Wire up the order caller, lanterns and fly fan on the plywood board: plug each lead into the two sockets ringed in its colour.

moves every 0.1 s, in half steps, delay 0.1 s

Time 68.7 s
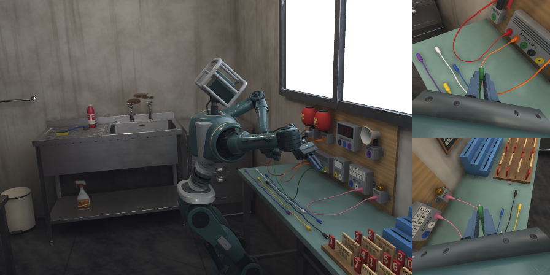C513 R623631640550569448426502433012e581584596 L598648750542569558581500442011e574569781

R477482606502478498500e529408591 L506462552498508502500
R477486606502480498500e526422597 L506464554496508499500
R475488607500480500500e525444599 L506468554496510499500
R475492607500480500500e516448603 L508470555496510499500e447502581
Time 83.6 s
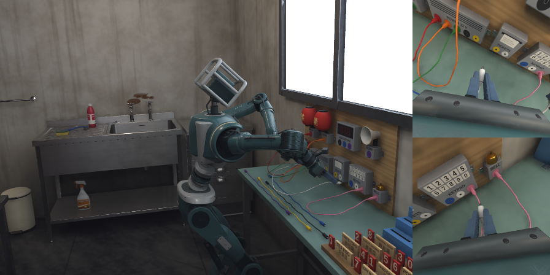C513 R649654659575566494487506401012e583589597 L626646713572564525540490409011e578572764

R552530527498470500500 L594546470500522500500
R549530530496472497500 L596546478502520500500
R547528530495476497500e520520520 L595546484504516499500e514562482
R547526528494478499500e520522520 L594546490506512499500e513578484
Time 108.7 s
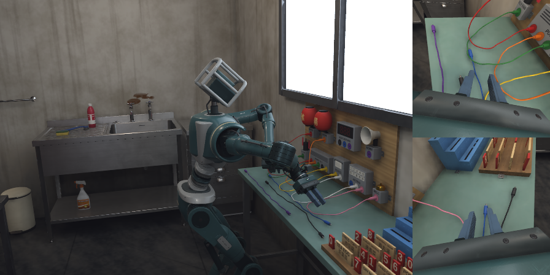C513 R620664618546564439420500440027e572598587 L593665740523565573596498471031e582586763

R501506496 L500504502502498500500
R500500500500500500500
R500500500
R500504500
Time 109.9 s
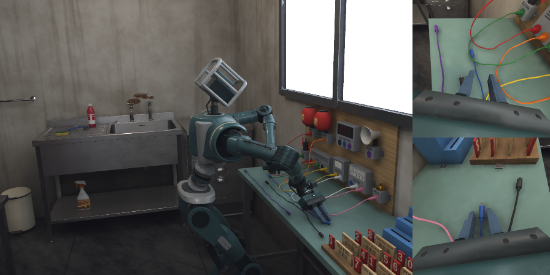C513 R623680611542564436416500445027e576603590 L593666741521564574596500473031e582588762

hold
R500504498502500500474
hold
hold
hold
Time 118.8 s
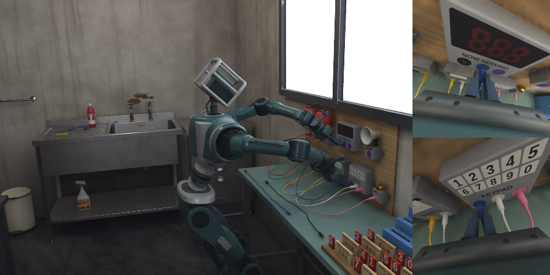C513 R668664681572564526520518404012e592601607 L666619699577564504519483403011e579577757

R534496505501502494500 L532500514
R534496503 L533498517501498494500
R532496502 L531498516
R532496502
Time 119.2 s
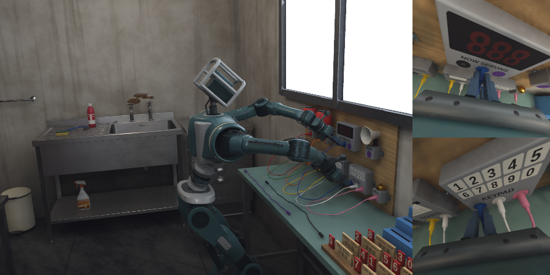C513 R670664681572564526519518404012e593601609 L667619699577564503518483403011e579578756

hold
hold
hold
R522496500 L524498515
R516496499 L516498511
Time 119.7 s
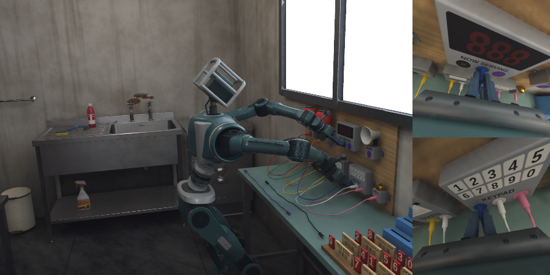C513 R670664681572564526519518404012e594601609 L667619699577564503519483403011e579578756

R514498501 L513500509501496496500
R512500500499500496500 L511502506500498498500
R504502501498500498500 L504502503
R498502500500500500500 L496500499500498500500
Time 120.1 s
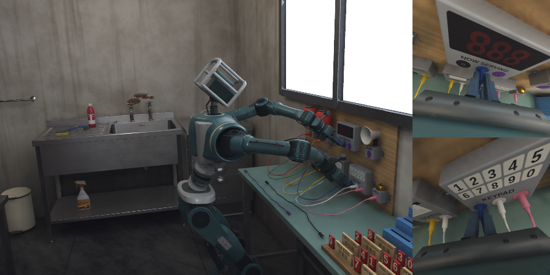C513 R670664681573564526519517403012e593601608 L667619699577563504519483403011e580578757

R496500499
L496500499
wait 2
R498500500500500500512 L496500499500500502512
L498500498
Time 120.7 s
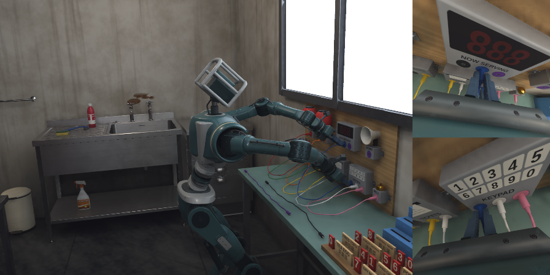C513 R670664681573563526519518404012e593601608 L667619699578563504520482404011e579577756

R500500500
R498498500 L498498500
R484488497 L484488501
R466474487500502500500 L465474501
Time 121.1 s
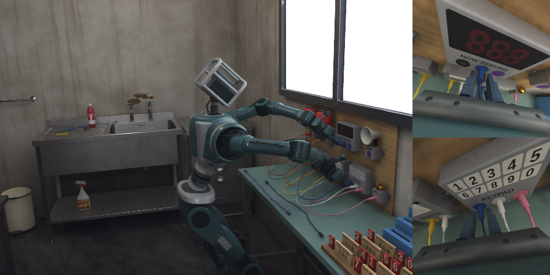C513 R670664681573563526519518404024e593601608 L667619699577564504520483404023e579577756

R442460472500512500500 L440460513500496502500
R423452458502524500500 L423456528499490506507
R417456447502532498500e458486453 L413466540500486508500
R418468439502536500500 L409480545500482508500
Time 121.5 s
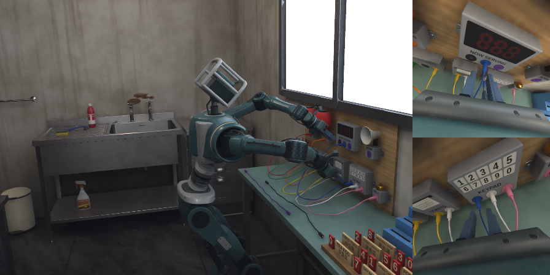C513 R658656676575563520511518402024e587599600 L655611702576565506523482404024e576569763

R427478435500540502500 L411498548501478506500
R436488432497540504500 L411514548501476504500
R445494430497540504500 L413526546503474505500
R451498429497540504500 L414536544503470505500
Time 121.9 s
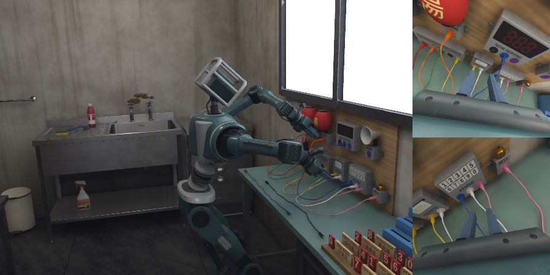C513 R643651662577564499484518403024e579598593 L636610711572568517537484409030e572561772

R457504430497540505500 L416544540503470505500
R463506431495540507500 L421552537503470507500
R468506435495540507500 L426560534503468507500
R470508435497540505500 L427564530503468507500
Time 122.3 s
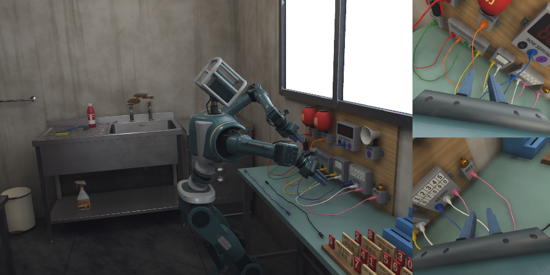C513 R633651647571566476456515411024e576599589 L618619719564569532556486418030e571559773

R470510435497540505500 L427568526503468507500
R472512437496538507500 L430570525503468507500
R470516437496538507500 L432572523503468507500e506514458
R466518436497540505500e487500491 L435572522503466505500e501506453
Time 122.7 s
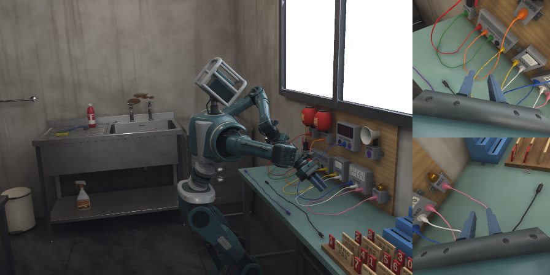C513 R627653633558569456432510427024e573599588 L603633725552571547574490433030e574564768

R460522435497538505500 L439570518503468505500e508520459
R460524433497538505500 L443570519503468505500
R459530431495538505500 L449568520505468503500
R459534431493540503500 L455566520507468504500
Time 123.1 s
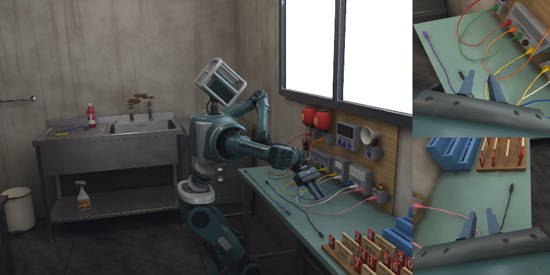C513 R619658619540570441414506449024e569600585 L590648730537571559588494452030e576568759

R459536431491538502500 L468562518509470504500e519558477
R463536429491536502500 L476556518510470502500e518562483
R473530442491528502500 L485542515510476500500e513550488
R480522457491520502500 L492530511510484500500e507532487
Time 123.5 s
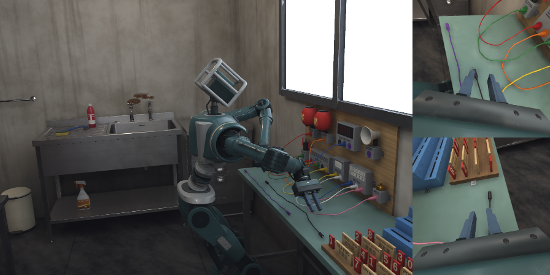C513 R610665604520567428403502475024e565603583 L582662734520568571596499474030e580580754

R490512478496510501500 L499514506506492501500
R497504493
L500500500
R500500502500500500500
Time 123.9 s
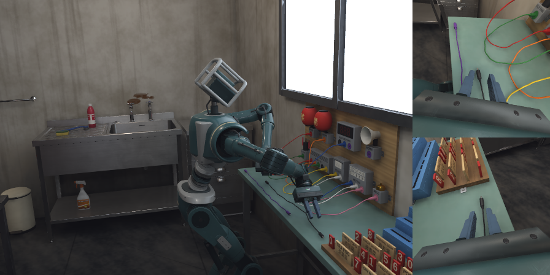C513 R608668598512564424401500484024e564603582 L581666735514564575598500481030e581585753

R501504496 L500506502
R505526474500504500500 L504530513500504500500
R506546450500508500500 L505556525500508500500
R507550444 L505560525500508500500
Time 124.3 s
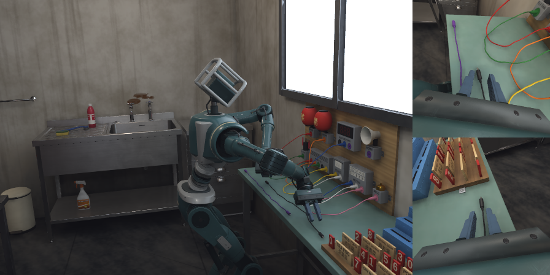C513 R608672595510564424401500487024e563604582 L581670737516564575598500479030e581586753

R506542450 L504550521e507536516
R503528466 L503534515e506536520
R502518478 L502522511e505528517
Le502514509
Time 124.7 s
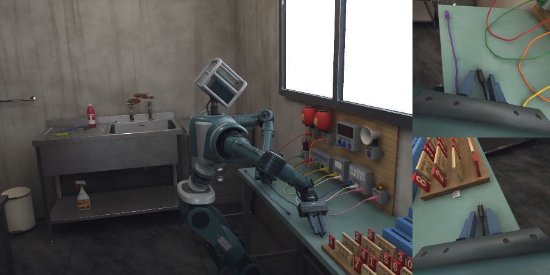C513 R609680585509564424401500488024e561605581 L582680741518564575597500477030e582594755

L502506502
R501506496500500502476 L502506502500500502469
hold
hold
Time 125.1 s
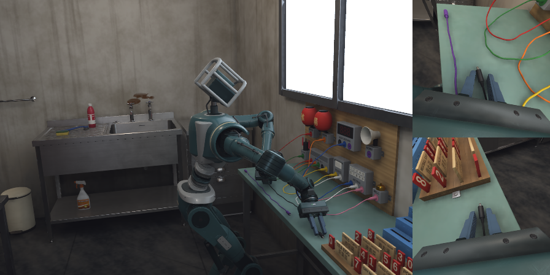C513 R610680585510564424401501488020e561605581 L583680741519564574597499476021e583595756

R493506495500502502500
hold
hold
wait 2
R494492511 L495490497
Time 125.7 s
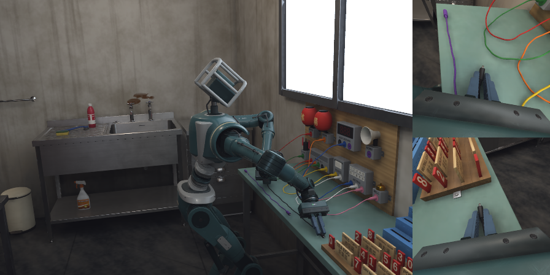C513 R610680585510564424401501488012e561605581 L583680741519564575597499476011e583595756

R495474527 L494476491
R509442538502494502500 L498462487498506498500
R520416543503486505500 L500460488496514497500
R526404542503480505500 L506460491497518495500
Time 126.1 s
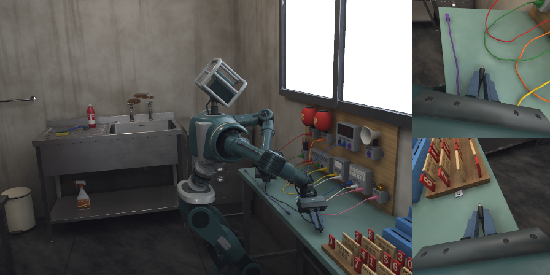C513 R610674590510565424401499486012e561604581 L582675740520565574597499475011e582592756

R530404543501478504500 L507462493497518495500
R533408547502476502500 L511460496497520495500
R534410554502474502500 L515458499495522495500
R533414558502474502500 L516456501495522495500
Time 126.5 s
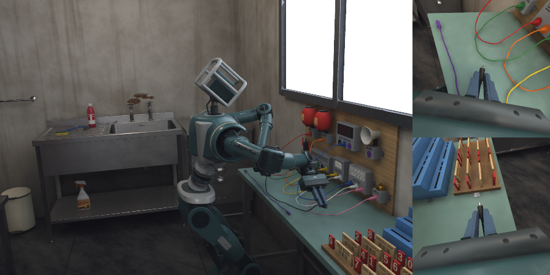C513 R616653599521567428405497470012e561601581 L584667738532566568592495461011e581584758

R537418562502472502500e529470516 L520454504495524495500
R537424569502468500500 L525454507497524495500
R536426574502466498500 L528454512497526495500
R537434583502464498500 L534456515495526495500
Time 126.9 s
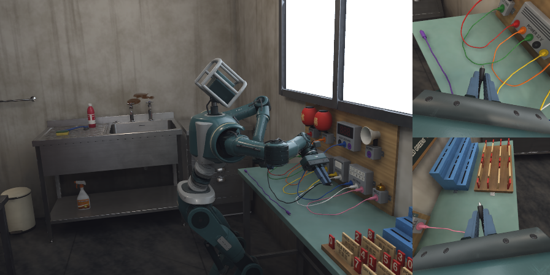C513 R624635613535568435413497450011e567595584 L588657739546567559584490446011e579575764

R536440587502464498500 L537460518493528495500
R535444593502464498500 L542464523493528495500
R532450596502464498500 L546470527493528493500
R531454600500462498500 L549478530493528493500
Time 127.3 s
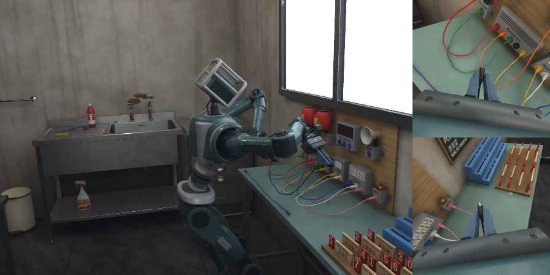C513 R631622632551568448430499429012e576589591 L596648743559567545570484431011e573566777

R527458601500462498500 L553488531491530492500
R524464605501464496500 L557500532491528494500
R521470608501464496500 L561508532491528494500e468508577
R521478608499466496500 L566516529489528494500e471522574
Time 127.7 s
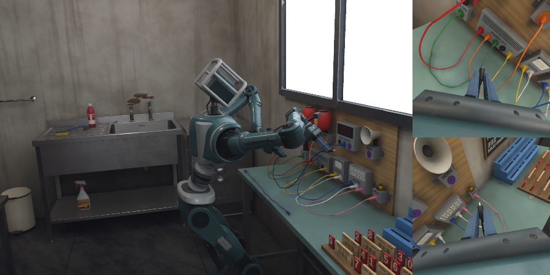C513 R637612654565568465452500412012e585583601 L607645749571565527553477418011e566563794

R521484610499464496500 L571524524489528494500e475554583
R522494613498464498500 L572532518491524494500e485580577
R526502613500464498500 L575536511491522494500e489586563
R533512609500462498500 L581540502491522494500e498580538
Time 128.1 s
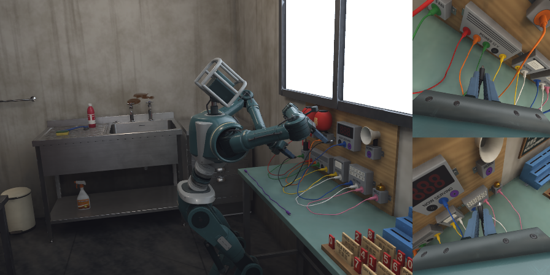C513 R641609678573566482477500403012e593579614 L622650755577563508535469412011e561574810

R539522600500462498500 L585542492491518496500e509578518
R551532592500462500500 L589542483493514496500e524564491
R562540580500464500500 L588542479495510495500
R559538554500472498500 L574532478497506495500
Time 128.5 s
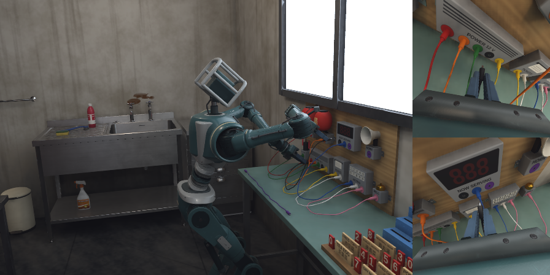C513 R650613700576565503504500400012e599581625 L640659755579561494522463410011e563589814

R545530529500480498500 L552520484
R524516513500488498500 L527510489
R508506502
hold
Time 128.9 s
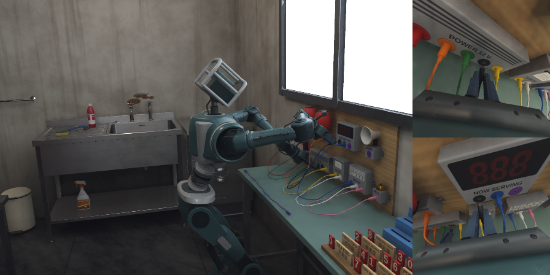C513 R659619709575564515520500402012e601585628 L652664752580560491518462409011e568594809

hold
hold
hold
R508498500 L508500502
R516498501 L516500503
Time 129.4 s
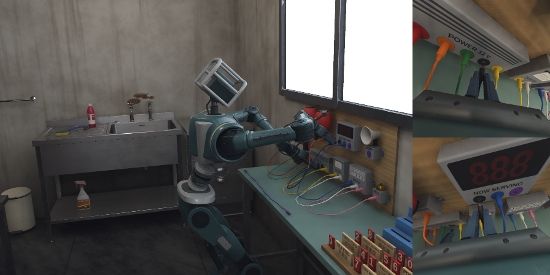C513 R660619709575564515520500402012e601585628 L652664751580559491519462409011e568595809

R518500504 L520500504
R514500503 L516500503
R514500501 L515498505500500498500
R520500502 L521498506
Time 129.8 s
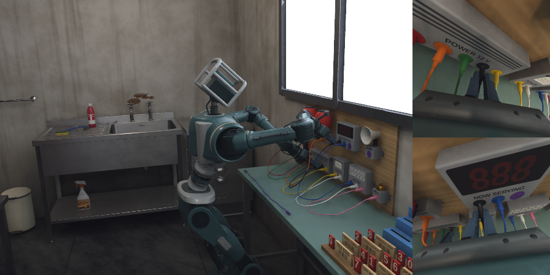C513 R662619709575565515520499402012e601586629 L655664752580560491518462409011e569595807

R528500503503500496500 L529498510
R536498503 L533498511501498496500
R540496504502500492500 L534496513
R534496503 L534496513
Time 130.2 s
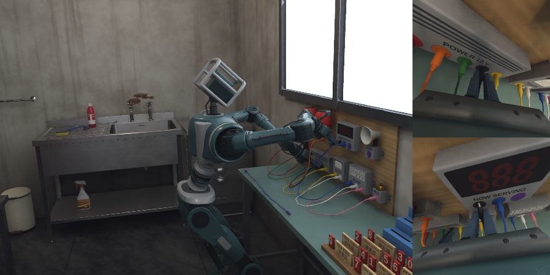C513 R665619709575564515520500402013e601586629 L656664752579560490518462409011e570595806

R524500503 L536496515502496492500
hold
hold
hold
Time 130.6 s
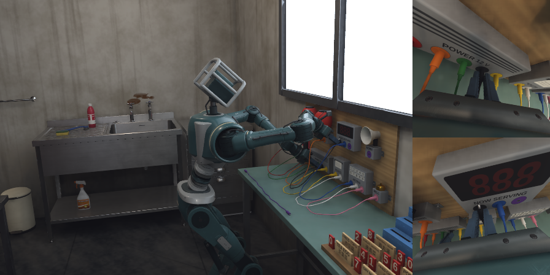C513 R665619709575564515520500402012e602586630 L657664752579560490518461409011e570595806

hold
L518498510501496496500
L505498505
L505498505501498496500
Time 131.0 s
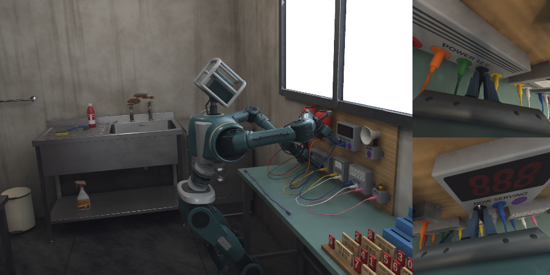C513 R666619709575564515520500402012e602586630 L657664752579560490518461410011e570595807

R516496499 L511498506
R516496499 L516496509501498496500
L522496513
L528496514
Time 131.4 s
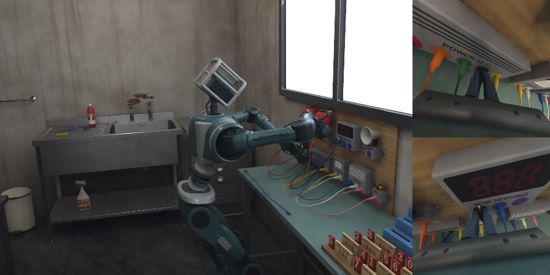C513 R666619709575564515520500402012e602586630 L657664752580560490518461410011e570595807

L531494516503496495500
hold
hold
hold
R506500501500502500500 L524494513
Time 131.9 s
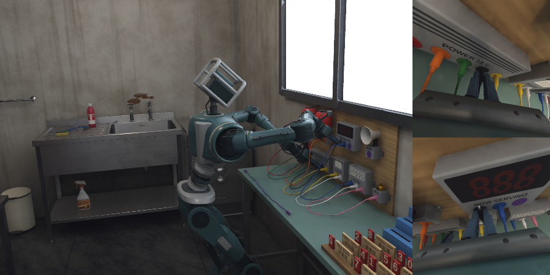C513 R666619709576563516520500402012e602586630 L657664752579560490518461409011e570595807

R498500502500502502500 L516496509501496494500
R490502500 L513498507
R484502499 L511500504501498496500
R484502497 L504502503500498498500e503494495
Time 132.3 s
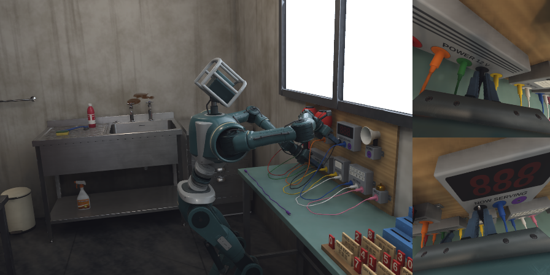C513 R665619709575564515520500402012e602586630 L657664752580559490518461410011e570595807

R488502498 L496500499500498500500e500492498
R493500496 L494500499
hold
R498498500
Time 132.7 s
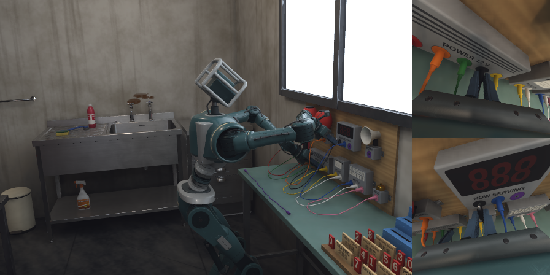C513 R663619709575564515519500402012e601586629 L657664752580559491518461410011e570595807

hold
R496500499
R474498495500506502500
R450496486501512506500e495482495
R423494475500520508500
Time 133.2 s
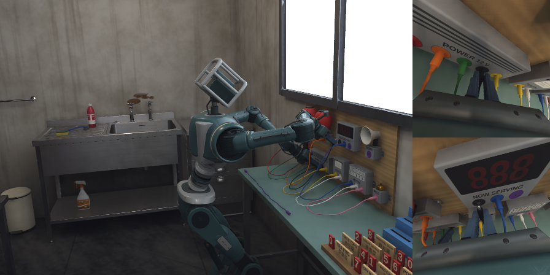C513 R661619708575565514518500402012e601585628 L657664752580559491518461410011e570595807

R407498463498528510500
R405504457498534512500
R410508451499536514500
R420514449501534515500
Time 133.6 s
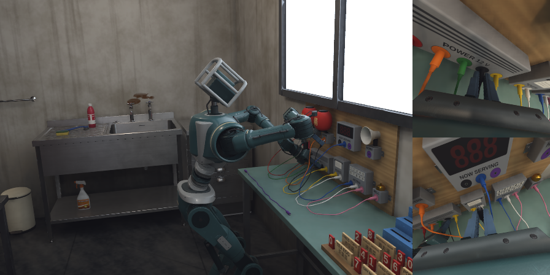C513 R645618703572569502503500400012e600581627 L657664752580559491518461410011e570595807

R429518447503534515500e490484488
R438522443503536515500e483468482
R443526440503536515500e480466478
R447532437505534515500e476470469
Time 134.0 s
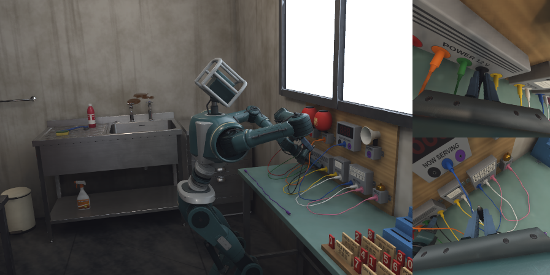C513 R627623690562577484474501403012e597577624 L657664752580559491518461410011e570595807

R452538435505534515500e478486465
R458542433507534516500e482510458
R463546431507534514500
R467548432507534514500
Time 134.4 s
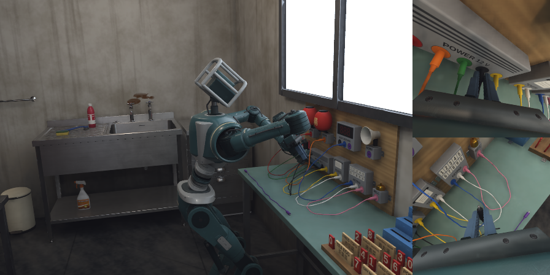C513 R618629678549583475454500411012e593575616 L657664752580559491518461410011e570595807

R469552433509534514500
R472556433512534513500
R474558434512532511500
R478560435512532511500
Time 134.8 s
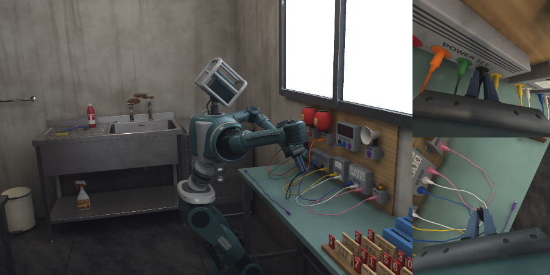C513 R611640663533590470433500426012e587583604 L657664752580559491518461410011e570595807

R480562439514532511500
R481566441514532511500
R482568445515530509500
R485576450515532507500
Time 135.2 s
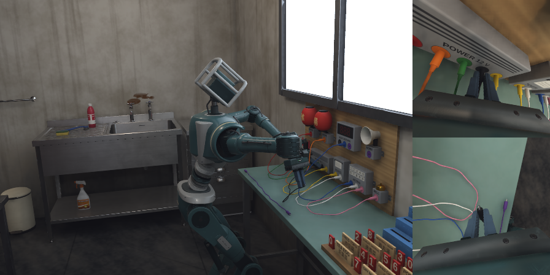C513 R606656648516595474415500447012e577593591 L657664752580559491518461410011e570595807

R489584455515532507500
R492578468513524505500
R495564483510516502500
R497544493504508501500
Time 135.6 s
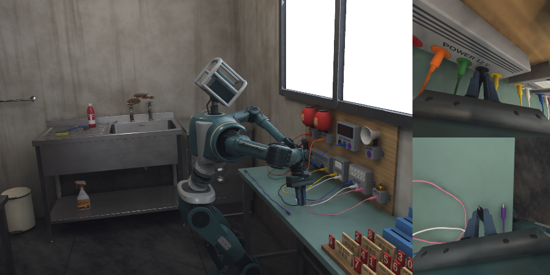C513 R604673638506598482406500467012e568600584 L657664752580559491518461410011e570595807

R498528498
R498518500
R498510502500500500518
R498512502
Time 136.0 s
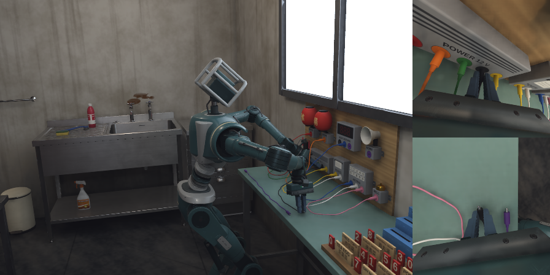C513 R604679637505598483405500470012e567601584 L657664752580559491518461410011e570595807

R500508500500500500500
hold
R500494500
R500484502493500496500
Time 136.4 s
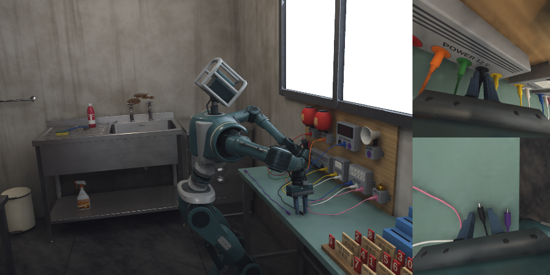C513 R604681638505598483405500470030e568602584 L657664752580559491518461410011e570595807

R500472502483500495492
R499466506473498491500
R498466508467498489500
R496468509465498489500e560488549
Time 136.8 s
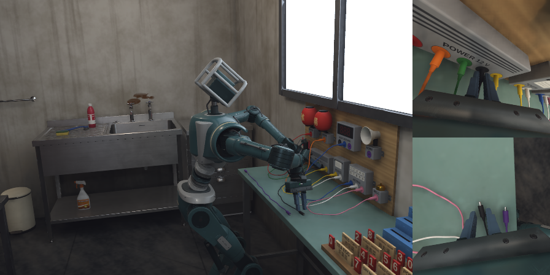C513 R603676638509596473405500470022e572601587 L657664752580559491518461410011e570595807

R496472509465498489500e564486558
R496476509466498487500
R496478511466496487500
R495480513465496489500e559492573
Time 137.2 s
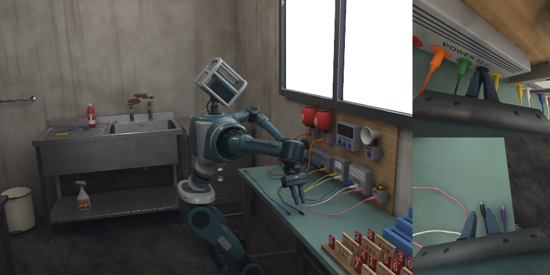C513 R603670640517585450405500468022e585598598 L657664752580559491518461410011e570594807

R498482512467498489500e554484576
R496484509471498490500e545480572
R496488507477498491500e534480564
R499494504489500496500e517488538
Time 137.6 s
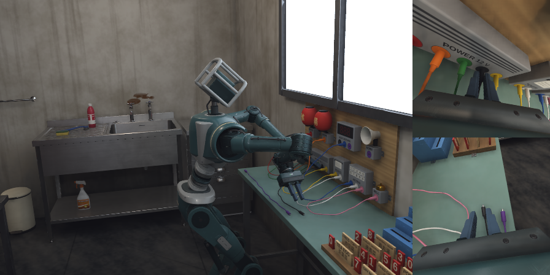C513 R602667643525569432406500466022e596596614 L657664752580559491518461410011e570595807

R500498502
R498500500500500500500
hold
R500506500
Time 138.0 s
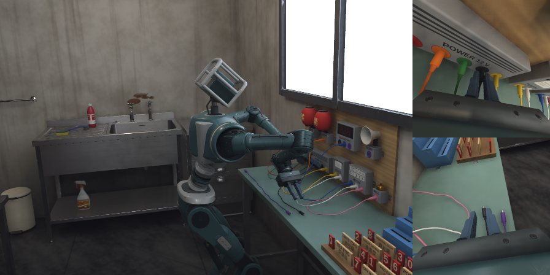C513 R602666643526564428406500466022e598594618 L657664752580559491518461410011e570595807

R499530494500498500500
R498554487
R502556482500498500500
R505550483
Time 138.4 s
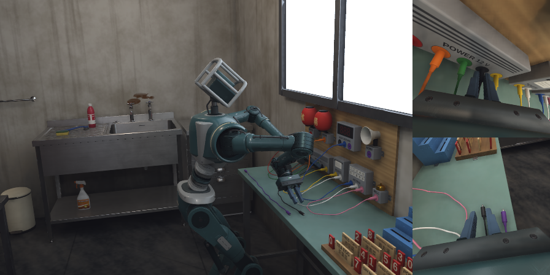C513 R602672642527564428406500465022e599598619 L657664752580559491518461410011e570595807

R505534485
R502520490
R501508496
hold
